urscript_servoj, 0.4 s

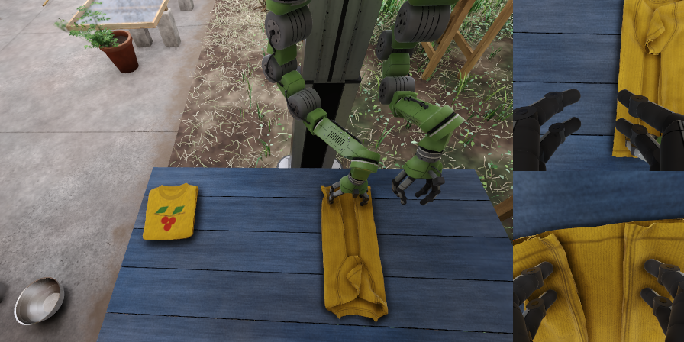R joints -36 -15 66 43 38 -115 -12, 419 51 818, 1 0 -100, 6 100 0, 101, tips 18 -58 147, 18 59 147, -18 58 146, -18 -59 147. L joints 0 -37 86 71 42 -123 133, 507 196 1001, 37 0 -93, 0 -100 0, 40, tips 19 28 146, 18 -28 147, -18 -28 146, -18 28 146. Torso joints 739. Base. Camera 905 -229 1750, -55 -8 -83, -5 100 -6
servoj([-0.6354, -0.2564, 1.1478, 0.7469, 0.6572, -2.0003, -0.2111]) # right
rq_move(50) # right
set_thumb([0.018, -0.058, 0.147]) # right
set_index([0.018, 0.059, 0.147]) # right
set_middle([-0.018, 0.058, 0.146]) # right
set_ring([-0.018, -0.059, 0.147]) # right
servoj([-0.0078, -0.6417, 1.5065, 1.2450, 0.7363, -2.1421, 2.3161]) # left
rq_move(174) # left
set_thumb([0.019, 0.028, 0.146]) # left
set_index([0.018, -0.028, 0.147]) # left
set_middle([-0.018, -0.028, 0.146]) # left
set_ring([-0.018, 0.028, 0.146]) # left
set_torso([0.739])
set_base([0.000, 0.000, 0.0000])

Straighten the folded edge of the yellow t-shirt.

servoj([-0.6563, -0.3520, 1.1941, 0.7968, 0.6691, -2.0124, -0.1930]) # right
rq_move(51) # right
set_middle([-0.018, 0.058, 0.147]) # right
set_ring([-0.018, -0.058, 0.147]) # right
servoj([-0.0080, -0.6406, 1.5065, 1.2438, 0.7360, -2.1423, 2.3163]) # left
rq_move(173) # left
set_thumb([0.019, 0.029, 0.146]) # left
set_index([0.018, -0.029, 0.146]) # left
set_middle([-0.018, -0.029, 0.146]) # left
set_ring([-0.018, 0.029, 0.146]) # left
